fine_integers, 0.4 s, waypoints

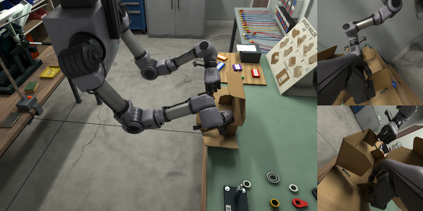R 567 -125 877, 45 -1 -89, 16 98 7, 0, tips 15 36 108, 21 49 110, 5 45 62, -12 43 56, -28 40 51. L 512 83 905, 15 -27 -95, 8 96 -26, 0, tips 16 -35 109, 21 -50 110, 5 -44 73, -11 -40 65, -27 -38 59. Base. Camera 367 -829 1660, -10 73 -67, 99 9 -5
56671,-12459,87676,2414,26635,467,0,1478,3648,10762,2098,4869,10957,500,4537,6249,-1176,4280,5596,-2771,3997,5090,51160,8316,90474,941,29488,-3979,0,1557,-3506,10876,2114,-5039,10975,500,-4384,7301,-1135,-4029,6493,-2707,-3766,5870,0,0,0

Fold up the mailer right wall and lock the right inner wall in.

56619,-12410,87326,2387,26836,399,0,1844,5401,9828,1998,2969,9157,500,4455,6305,-1168,4289,5599,-2749,4004,5083,51104,8371,90533,949,29488,-3983,0,1661,-4314,10557,2113,-4327,10556,500,-4386,6798,-1139,-4030,5991,-2710,-3766,5513,5,-8,2
